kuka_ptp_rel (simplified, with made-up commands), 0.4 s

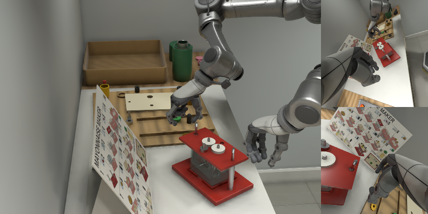R joints 50 70 -73 127 28 -75 97, 594 -298 119, 2 0 -100, 96 -28 2, 30, tips 14 18 122, 16 83 123, 7 47 80, -11 43 71. L joints 61 45 -39 99 94 -80 -29, 653 116 248, 0 0 -100, -6 100 0, 14, tips 16 -35 134, 25 -66 135, 6 -66 135, -11 -66 131. Torso joints 812. Base. Camera 1401 764 925, -49 -72 -49, -83 56 0

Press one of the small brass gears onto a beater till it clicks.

R: PTP_REL {A1 -8.68, A2 4.50, A3 -2.05, A4 1.25, A5 -7.80, A6 1.57, A7 8.34}
R: GRIP(30.3)
L: PTP_REL {A1 0.11, A2 -0.05, A3 0.01, A4 -0.23, A5 0.08, A6 -0.08, A7 -0.10}
L: GRIP(14.2)
SET_torso({t1 -1.0})
